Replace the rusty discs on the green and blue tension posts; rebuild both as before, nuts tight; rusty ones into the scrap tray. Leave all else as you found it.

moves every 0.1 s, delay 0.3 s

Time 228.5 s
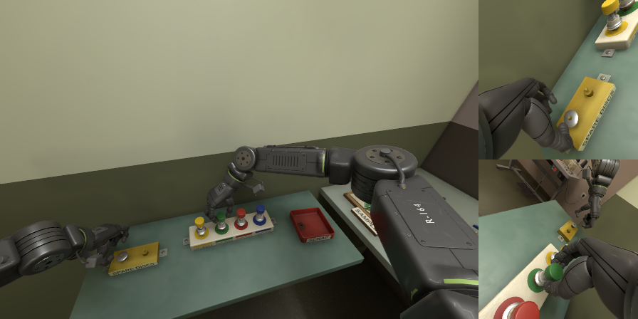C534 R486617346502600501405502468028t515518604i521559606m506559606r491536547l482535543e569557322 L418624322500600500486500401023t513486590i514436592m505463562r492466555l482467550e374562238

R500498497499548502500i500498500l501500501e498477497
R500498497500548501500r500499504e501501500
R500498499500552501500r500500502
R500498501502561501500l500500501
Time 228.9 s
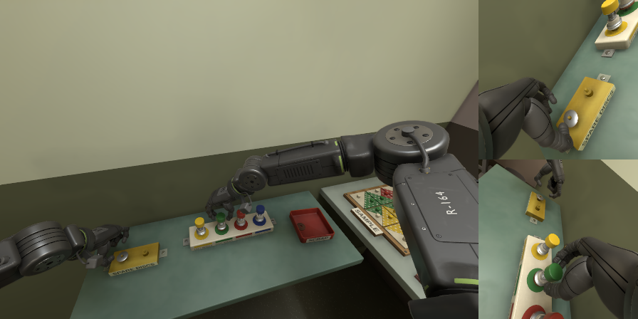C534 R486617346502600500404502529033t513517604i520563605m506562605r491534553l481533546e573544319 L418624323500600500486500401023t513486590i514436592m505463562r492466555l482467550e374562238

R499498502502568501500l500500501e467508510
R498497501502572501500l500500501e452496510
R499498500502573501500l500500501e434478506
R500498500502573500500l500500501e422465499
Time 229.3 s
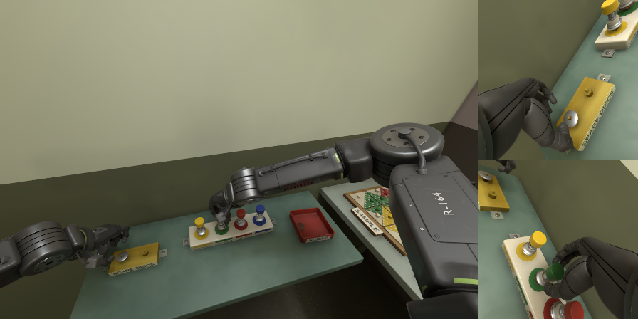C534 R486617345502600498438503578033t513517604i520562605m506562605r491534555l482533548e572545320 L418624323500600500486500401023t513486590i514436592m505463562r492466555l482467550e374562238

R501498500502573499500e417460491
R502497500502573498500l501500501e417466484
R501497500502567498500t500504500i500495500m500495500e428475481
R501497500501555499500e441483481
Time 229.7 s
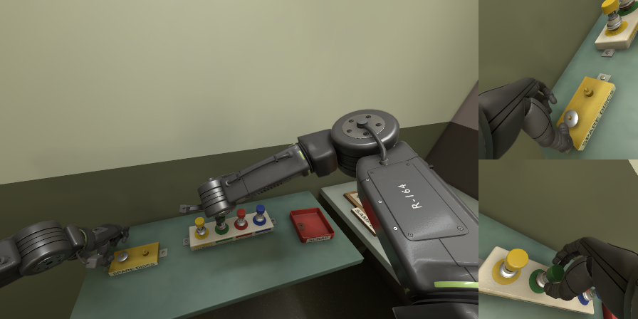C534 R486617345499600498514502599033t513517604i520562605m506562605r491534556l482533549e555540322 L418624323500600500486500401023t513486590i514436592m505463562r492466555l482467550e374562238

R500497499501539499500t500504500i500495500m500495500e459490485
Rt500499500i500495500m500495500
R501498499500510500500i500495500m500495500
Ri500497500m499500500
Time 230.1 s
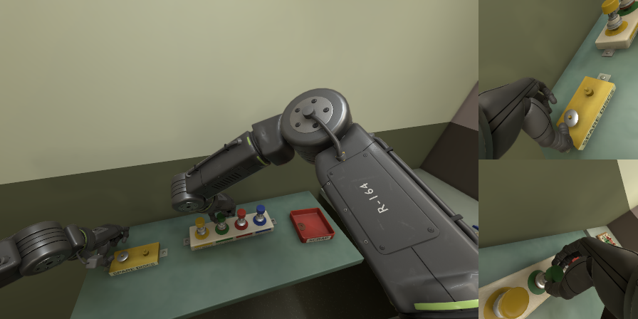C534 R487617346500600500576500565026t513519604i520558605m506558605r491534556l482533550e531531317 L418624323500600500486500401023t513486590i514436592m505463562r492466555l482467550e375562238

Rt500506499i499498499m499498499r500500499
Rt501512498i499496499m499495498r500500497l500500498
R500500499500498500500t500509499i499497499m500496499
R501500499500488500500t500508498i499495498m500495498
